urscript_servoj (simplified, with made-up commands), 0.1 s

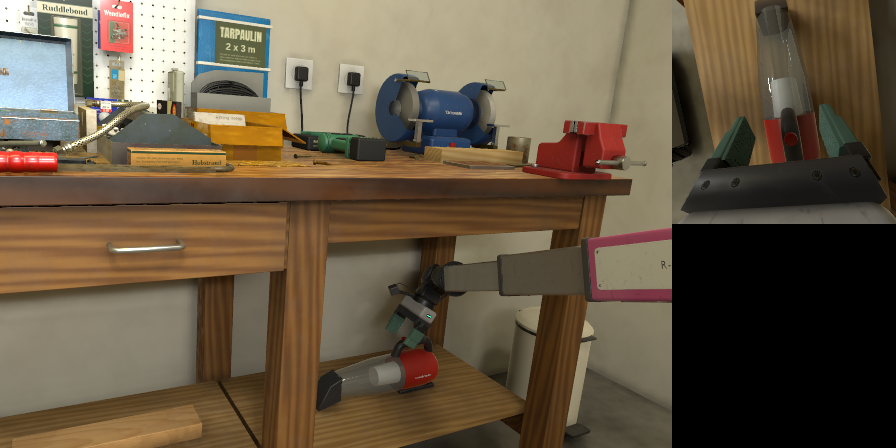R joints 13 70 245 250 33 -77 67, 899 -116 414, 5 53 -84, 100 -1 5, 80. Camera -251 755 1016, 85 -48 -21, -47 -88 7
servoj([0.2214, 1.2252, 0.245, 0.250, 0.5751, -1.3485, 1.1736])
rq_move(39)

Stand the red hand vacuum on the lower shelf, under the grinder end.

servoj([0.2293, 1.2408, 0.218, 0.222, 0.5986, -1.3027, 1.1265])
